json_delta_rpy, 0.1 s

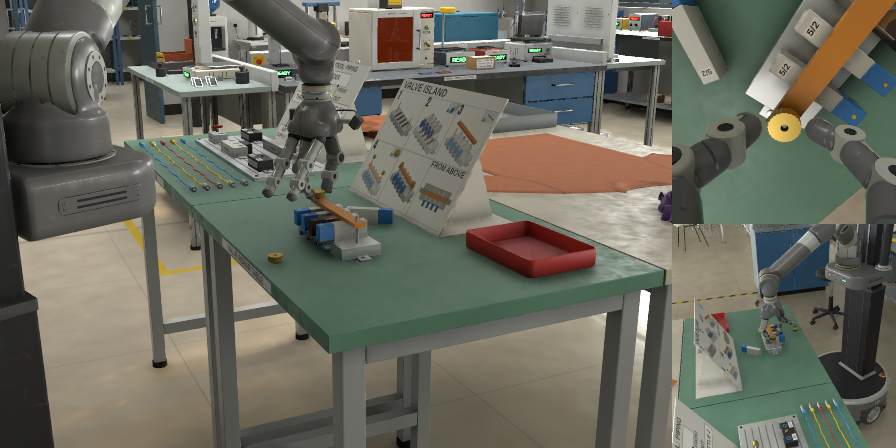R 661 147 894, 0 1 -100, -98 -21 0, 35, tips 0 -30 176, 30 125 157, 0 28 178, -30 123 159. Camera -409 -1048 1289, 65 70 -29, 73 -69 -1

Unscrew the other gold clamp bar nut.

{"arm": {"position": {"x": 0.2, "y": -1.0, "z": 0.3}, "rotation": {"roll": -0.1, "pitch": -0.1, "yaw": -12.8}}}
